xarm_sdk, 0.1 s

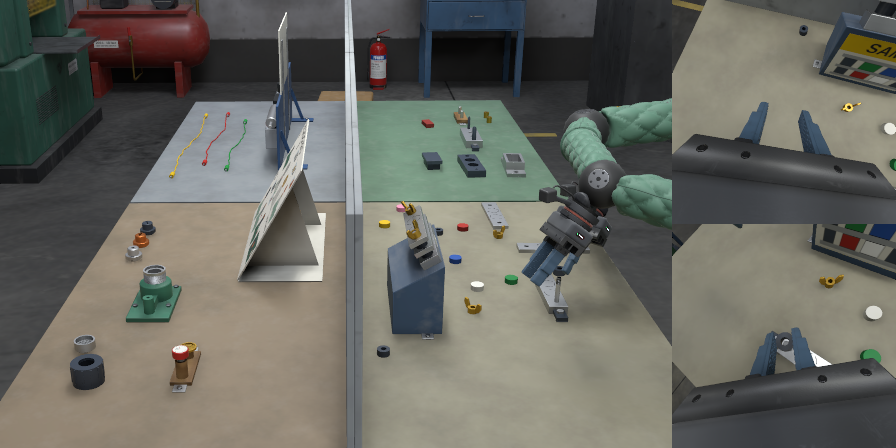R 774 395 981, 46 52 -72, 75 -66 0, 22. L 855 560 1036, 57 23 -79, 17 -97 -16, 44. Camera 1112 2034 1730, 7 -92 -38, -100 -7 -1
right.set_servo_cartesian([774.5, 394.8, 980.7, 179.8, -43.9, 48.6])
right.set_gripper_position(172)
left.set_servo_cartesian([855.0, 559.8, 1036.0, -168.6, -36.5, 2.8])
left.set_gripper_position(338)

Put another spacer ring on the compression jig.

right.set_servo_cartesian([774.9, 395.3, 976.8, 179.8, -43.9, 48.6])
right.set_gripper_position(91)
left.set_servo_cartesian([855.1, 559.7, 1036.0, -168.6, -36.5, 2.8])
